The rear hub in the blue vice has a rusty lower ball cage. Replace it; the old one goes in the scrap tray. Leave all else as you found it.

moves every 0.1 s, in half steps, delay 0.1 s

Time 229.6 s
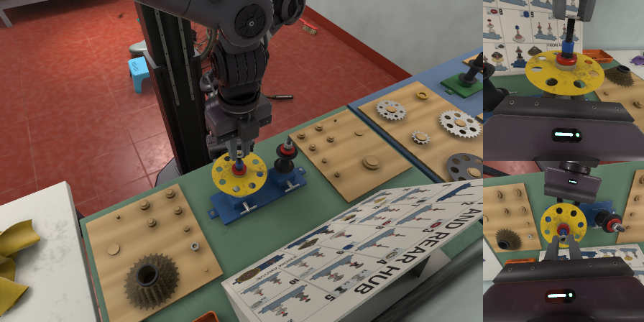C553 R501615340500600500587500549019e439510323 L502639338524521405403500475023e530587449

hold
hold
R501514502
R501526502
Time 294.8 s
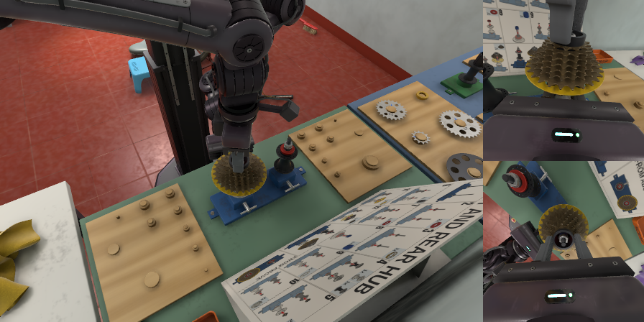C553 R501619340500600500470500405042e434524322 L501639338525521405403500475023e529587448

R499500503500610500500e500500500
R499500503500602500515
R499500503500562500512
R499500503500522500500
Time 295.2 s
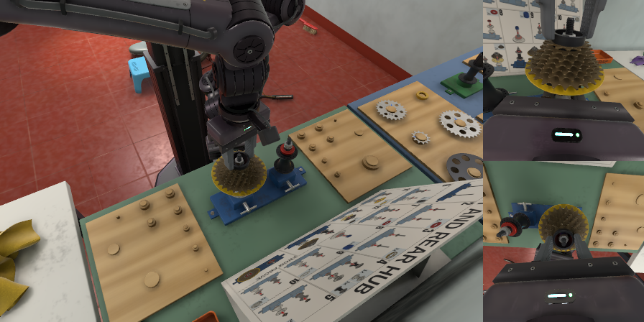C553 R501620340500600500416500445045e434526323 L501639338525521405403500475023e529587448

hold
hold
hold
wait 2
R499498503500454500500e506482498
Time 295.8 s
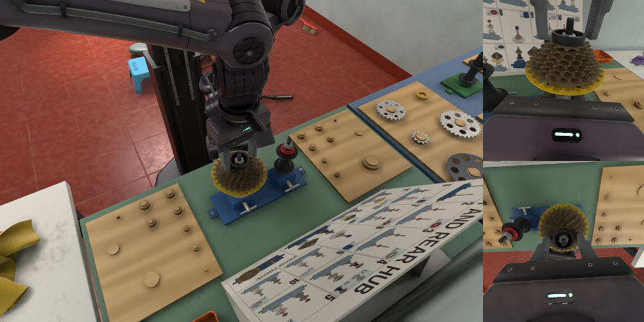C553 R501620340500600500416500446054e434526323 L501639338525521405403500475023e529587448

R499498503500406500500
R501498502500390500500
R501498502500392500500
R499498503500392500500e515470502
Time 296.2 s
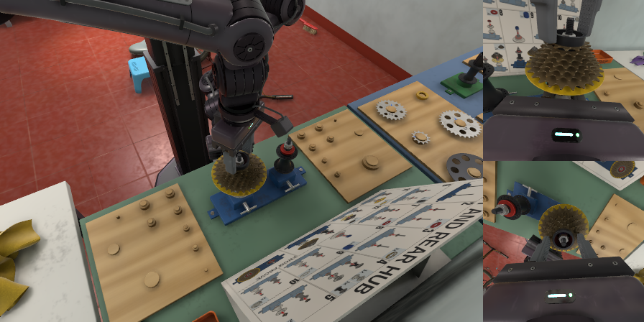C553 R501620340500600500466500406054e436521322 L501639338525521405403500475023e529587448

R499498503500390500500
R501498502500390500500
R499500503500390500500e516470503
R499498503500390500500
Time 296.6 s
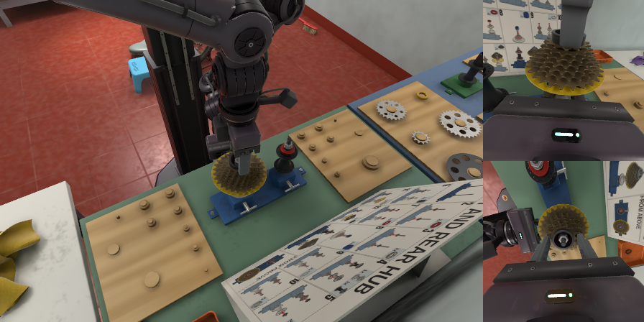C553 R501620340500600500547500412054e439514323 L501639338525521405403500475023e529587448

R499498503500390500500
R498498501500392500500e517470507
R499498503500390500500
R499498503500390500500e520466510
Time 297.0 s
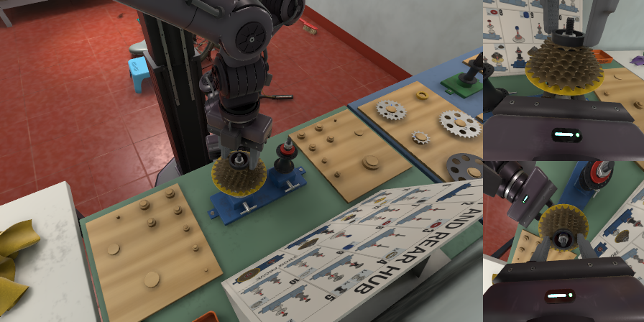C553 R501620340500600500597500476054e442507324 L501639338525521405403500475023e529587448

R501498502499390498500
R501498502499392498500
R499498503500392500500e511484507
R498498501500390500500e505498503
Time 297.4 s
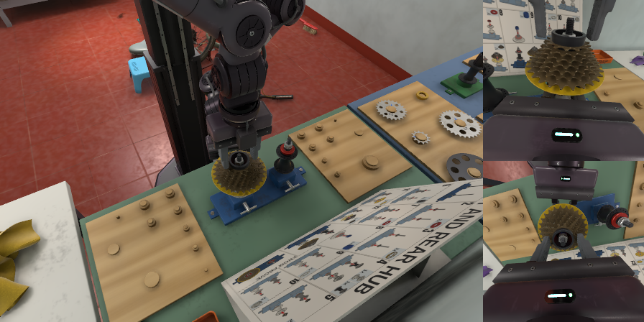C553 R501620340500600500583500556054e446501326 L501639338525521405403500475023e529587448

R498500501500390500500e502504499
R499500503500392500500e502506499
R499498503500390500500e500500500
R499498503500390500500e505498503
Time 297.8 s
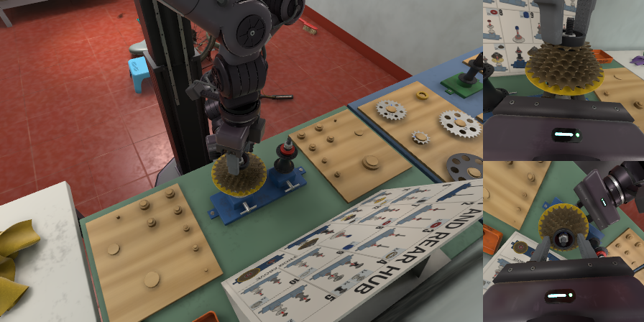C553 R501620340500600500515500599054e446501326 L501639338525521405403500475023e529587448

R499498503500390500500e503498501
R501498502500390500500e500502500
R500500500500390500500e503500501
R498498501500392500500e500500500
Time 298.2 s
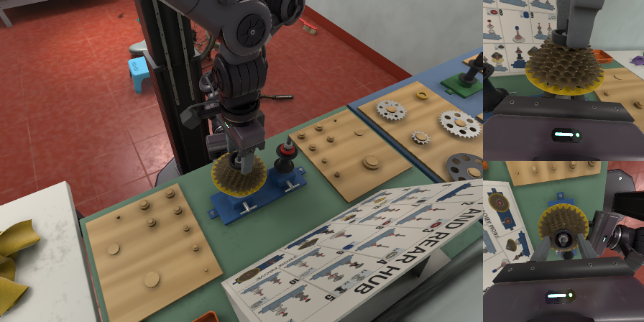C553 R501620340500600500436500577054e446501327 L501639338525521405403500475023e529587448

R499498503500400500500
R499498504500436500500
hold
R499500503
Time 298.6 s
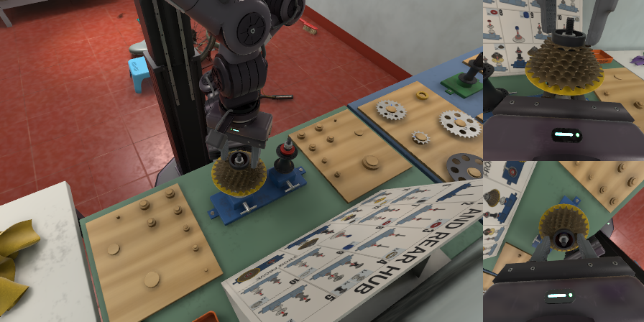C553 R501619340500600500404500528054e447499328 L501639338525521405403500475023e529587448

R498500501500500500460
R498498501500500500460
R499498503500500500460
hold
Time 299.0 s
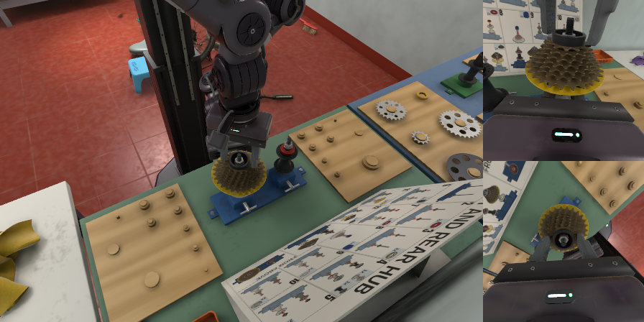C553 R501620340500600500404500528050e447499328 L501639338525521405403500475023e529587448

R501500502500500500460
R501500502500500500490
R501498502500500500490
R499500503499500498490
hold
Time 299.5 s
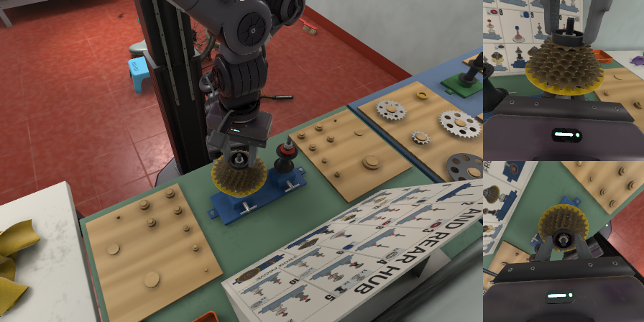C553 R501620340499600500404499528043e447499328 L502639338525521405403500475023e529587448

hold
hold
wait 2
R501500502500548500500
R501500502500594500500
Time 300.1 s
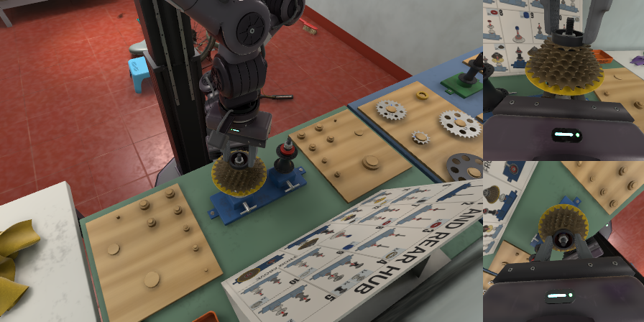C553 R501620340500600500405500532043e447500327 L501639338525520405403500475023e529587448

R501500502499608498500
R501500502499610498500
R501500502499610498500
R501500502499608498500
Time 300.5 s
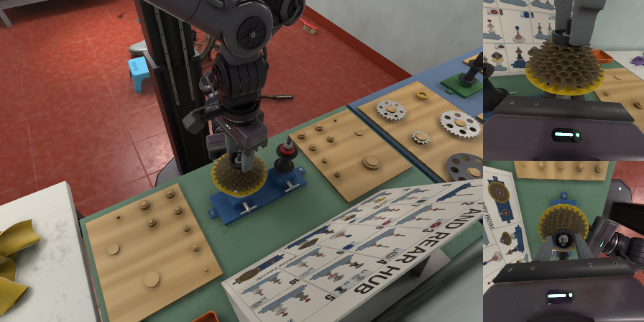C553 R501620340499600500459500591043e442508324 L502639338525521405403500475023e529587448

R501500502499608498500
R500500500500610500500
R500500500500610500500
R500500500500610500500e489528497
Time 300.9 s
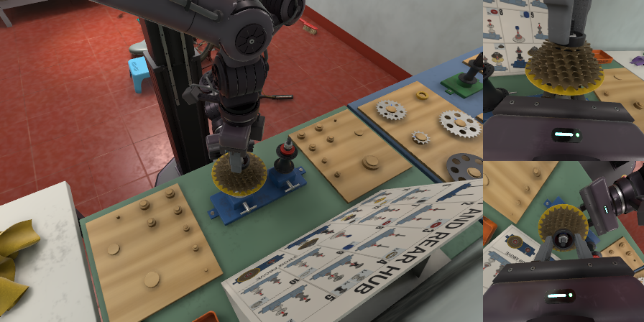C553 R501620340499600501541500591043e438516323 L502639338525521405403500475023e529587448

R500500500498608501500
R500500500498608501500
R500500500498610501500
R498500501498610501500
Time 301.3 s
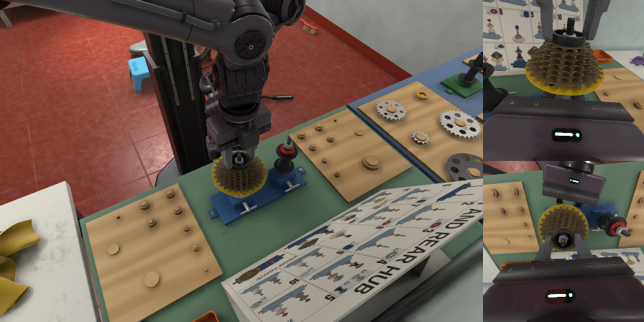C553 R501620340500600501595500531043e435522322 L502639338524521405403500475023e530587448

R498500501498610501500e496514501
R498500501500610500500e503502501
R498500501500608500500
R498500501501608502500e504500501
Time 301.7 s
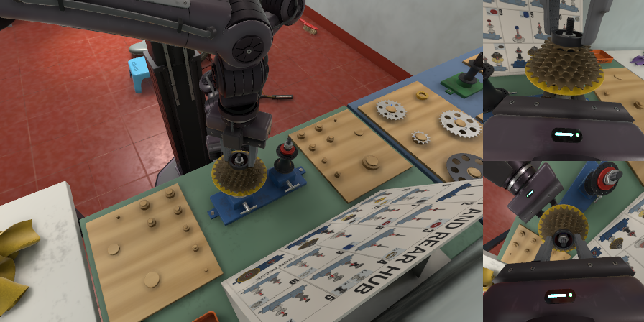C553 R501620340501600500587500450043e434525322 L501639338525521405403500475023e529587448

R498500501501610502500
R498500501501608502500e509494501
R499500503500608500500
R499500503500610500500e504496501
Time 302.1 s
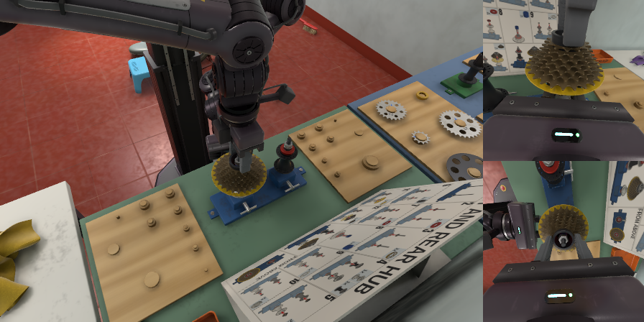C553 R501620340500600500522500402043e434525323 L501639338524521405403500475023e529587448

R499500503500610500500e504498501
R499500503500608500500e504498501
R499500503500610500500e503504501
R499500503502602499514
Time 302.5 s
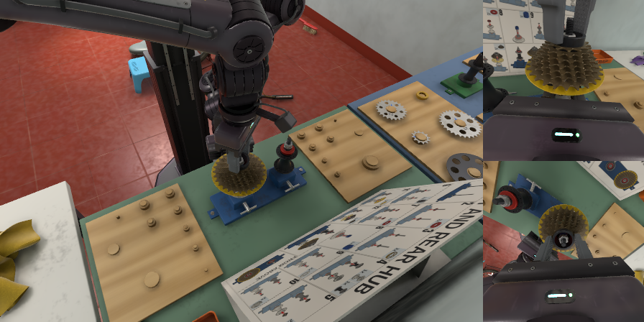C553 R501620340500600499442500418043e435525323 L501639338525521405403500475023e529587448

R499500503502562499511
R499500503500522500500
hold
hold
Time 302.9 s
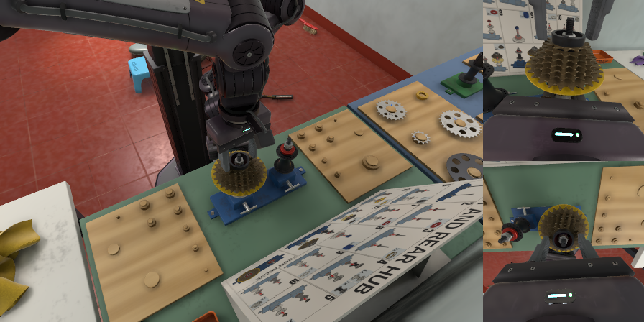C553 R501620340500600499415500447057e434527323 L501639338525521405403500475023e529587448

hold
hold
hold
hold
R499498503500454500500e506482498
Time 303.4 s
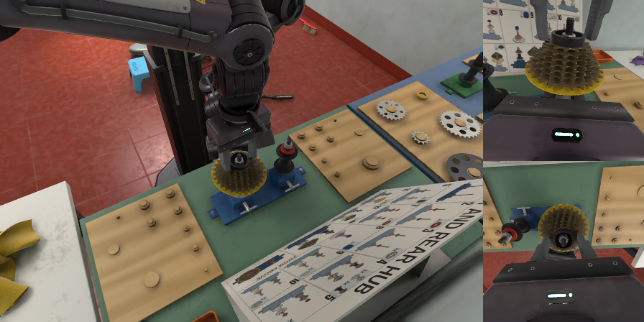C553 R501620340500600500416500446054e434527323 L501639338525521405403500475023e529587448

R499498503500406500500
R501498502500390500500
R501498502500392500500e513472500
R499498503500390500500
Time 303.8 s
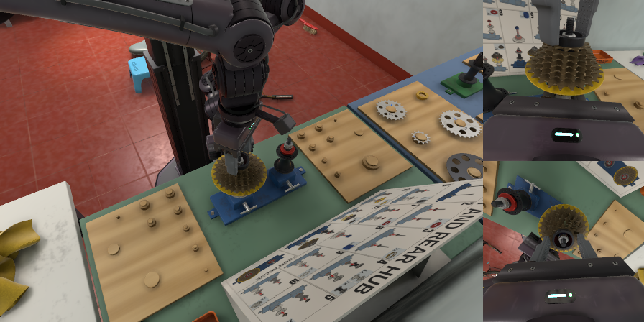C553 R501620340500600500476500403054e436521322 L501639338525521405403500475023e529587448

R499498503500390500500
R499498503500390500500e513472502
R501498502500390500500
R499498503500392500500e516466503
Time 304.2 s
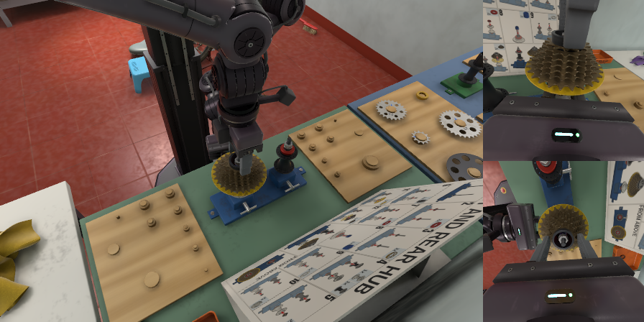C553 R501620340500600500556500417054e439514323 L501639338525521405403500475023e529587448

R499498503500392500500
R499498503500390500500
R499500503500390500500e519470509
R501498502499390498500
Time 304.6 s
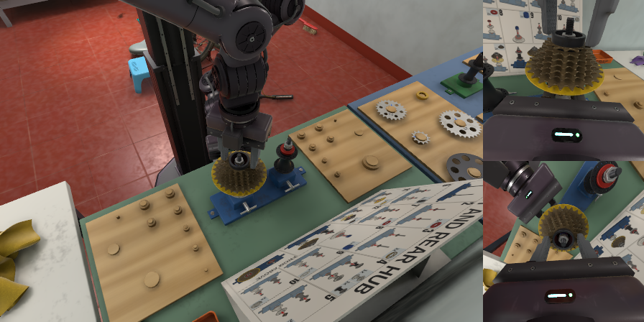C553 R501620340500600500599500486054e443507324 L501639338525521405403500475023e529587448

R501498502499390498500
R499498503500392500500
R499498503500392500500e513484508
R499498503500390500500e506496505
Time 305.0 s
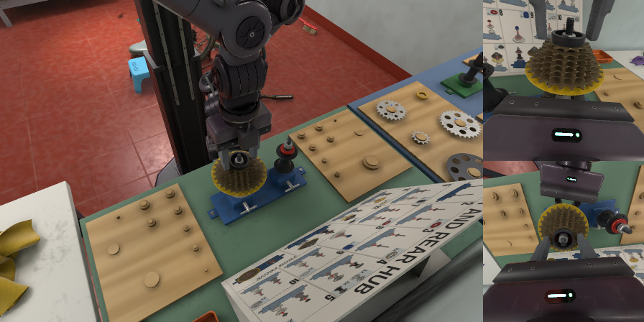C553 R501620340500600500577500564054e446502326 L501639338525521405403500475023e529587448

R498500501500390500500e503500501
R498498501500390500500e502504499
R499498503500390500500e502504499
R499500503500392500500e503502501
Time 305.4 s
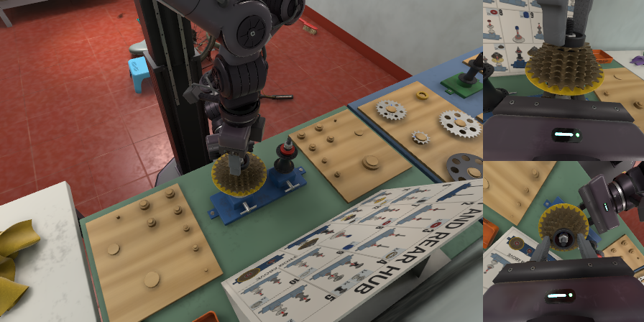C553 R501620340500600500504500600054e446502326 L501639338524521405403500475023e529587448

R499500503500390500500e503502501
R501498502500390500500e500500500
R501498502500390500500e503496501
R499498503500390500500e503498501
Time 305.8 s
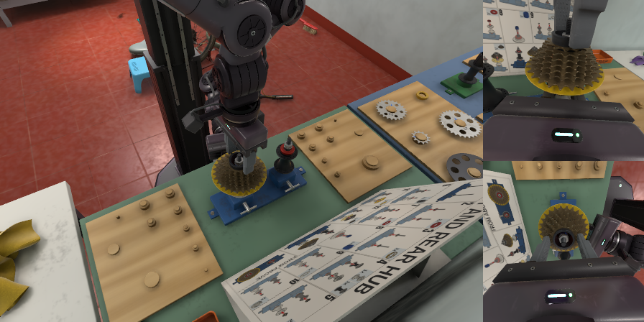C553 R501620340499600500429500570054e446501327 L501639338525521405403500475023e529587448

R499498503500398500500
R500498500500438500500
R499498503500478500500
hold
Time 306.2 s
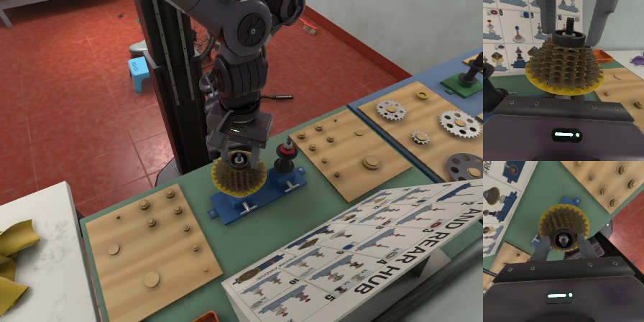C553 R501620340500600500404500528054e448499328 L501639338524521405403500475023e529587448

R499498503500500500460
R498498501500502500460
R498500501500502500460
R499500503
R501498502500500500460
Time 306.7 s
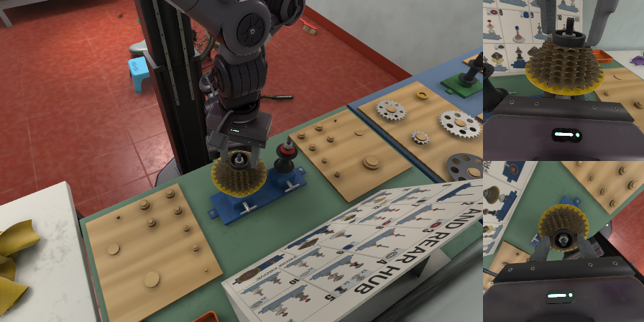C553 R501620340500600500404500528044e447499327 L501639338525521405403500475023e529587448

R501498502500500500490
R501498502500500500490
R499498503499500498490
hold
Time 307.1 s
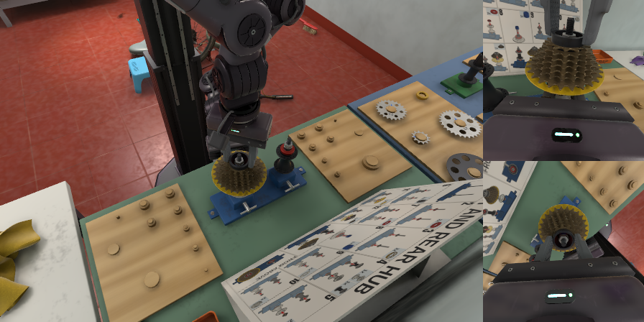C553 R501620340500600500404500528043e447499327 L501639338525521405403500475023e529587448

hold
R501498502
hold
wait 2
R501498502500546500500
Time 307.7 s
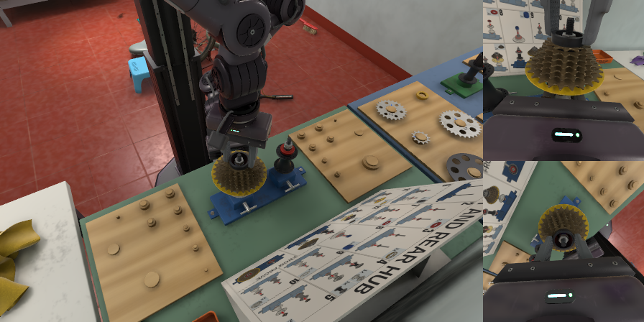C553 R501620340500600500404500528043e447499327 L502639338525521405403500475023e529587448

R501498502500592500500
R499498503499608498500
R499498503499608498500
R499498503499610498500
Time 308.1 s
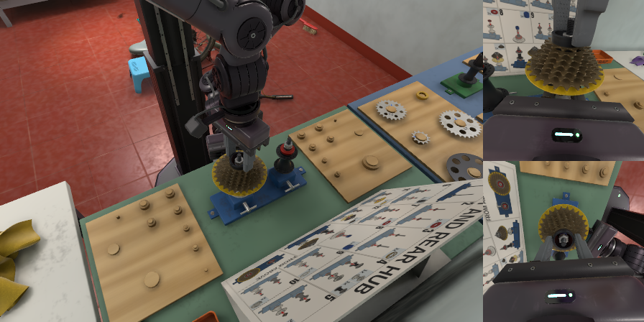C553 R501620340500600500450500586043e443506325 L502639338525520405403500475023e529587448

R501498502500610500500
R501498502500610500500
R501498502500608500500
R501498502500608500500
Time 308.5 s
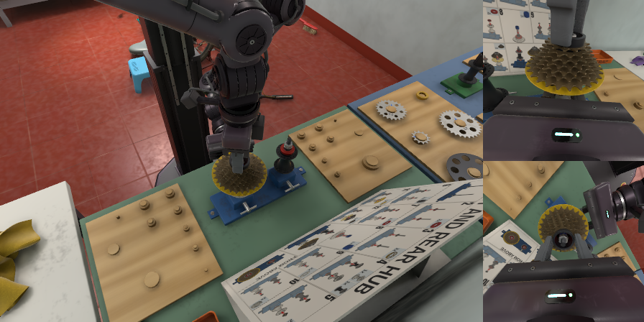C553 R501620340499600501530500595043e439514323 L502639338525521405403500475023e529587448

R500498500498610501500
R500498500498610501500e494524500
R500498500498608501500
R498498501498610501500
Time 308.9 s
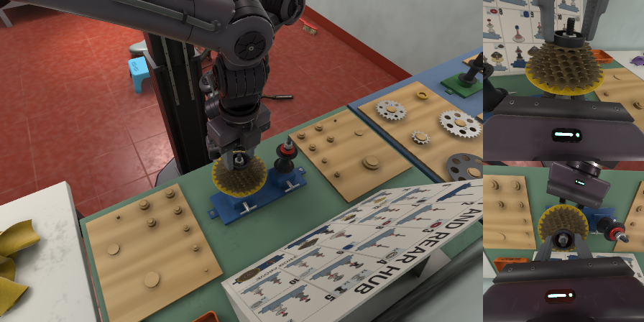C553 R501620340500600501591500541043e436520322 L502639338524521405403500475023e529586448

R498498501498610501500
R498498501500608500500e496518501
R498498501500608500500e504502501
R499498503500610500500
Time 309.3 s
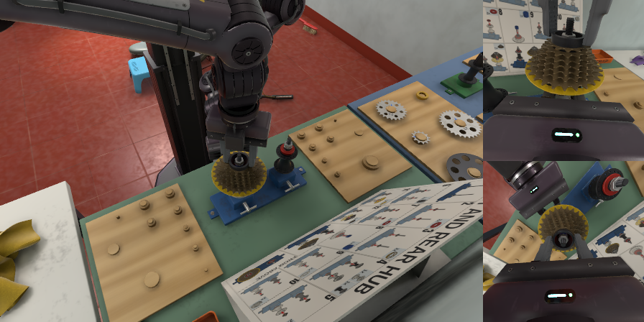C553 R501620340501600500592500460043e434524322 L501639338525521405403500475023e529587448

R499498503501610502500e504500501
R499498503501608502500e509494501
R499498503501608502500e509494501
R499498503501610502500e503502501
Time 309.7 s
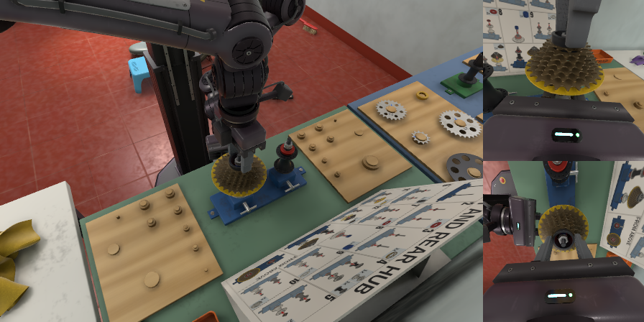C553 R501620340501600500532500405043e435524322 L501639338524521405403500475023e529587448

R499498503500610500500e504498501
R499498503500610500500e500500500
R499498503500608500500
R499498503502608499500
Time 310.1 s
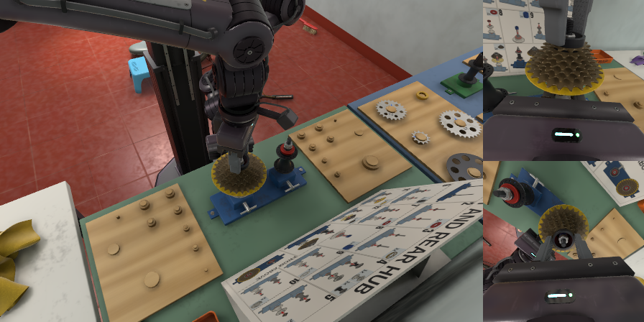C553 R501620340500600499451499413043e434526323 L501639338524521405403500475023e529587448

R499498503502602499514
R499498503500564500511e496510501
R499498503500522500500
hold
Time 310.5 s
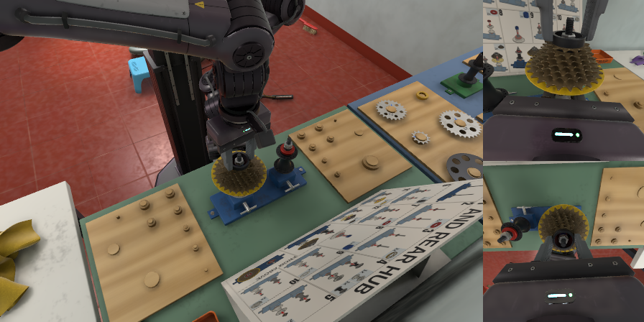C553 R501620340500600500415500447043e433529323 L501639338524521405403500475023e529587448

hold
hold
hold
hold
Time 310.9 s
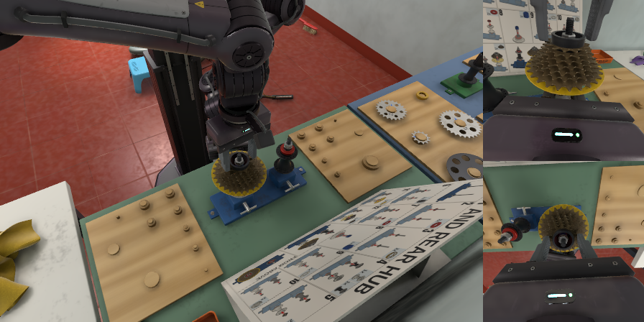C553 R501620340500600500416500446054e433529323 L501639338525521405403500475023e529587448

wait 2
R501500502500454500500
R501498504500408500500e513460496
R501498502500392500500e515448495
R499498503500390500500
